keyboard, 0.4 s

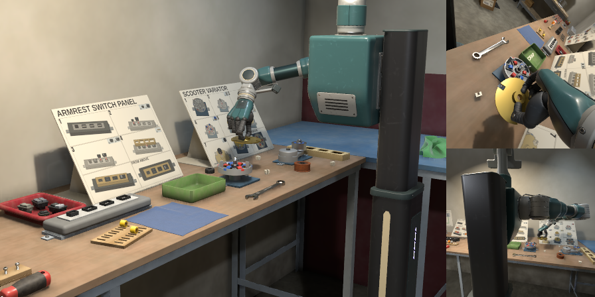R 74 402 2043, 2 100 0, -38 1 -92, 12, tips 19 27 107, 17 64 109, 6 45 62, -10 43 56, -22 42 51. Base. Camera 515, 0 21 98, 100 0 0

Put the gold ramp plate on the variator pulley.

> a23 f1 s82 e9 x12
